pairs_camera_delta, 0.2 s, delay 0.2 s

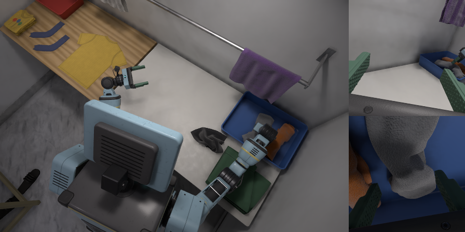R 528 85 1195, 29 0 96, -80 -56 24, 77. L -170 -235 1134, 97 -22 4, 22 91 -36, 101. Base. Camera 1267, -5 -35 -94

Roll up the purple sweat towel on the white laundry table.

R: position x=-11 y=-9 z=-19 rotation rx=+1.8 ry=-0.1 rz=+0.5 | L: position x=+0 y=+0 z=+0 | base forward=+0 left=+0 turn_left=+0.0
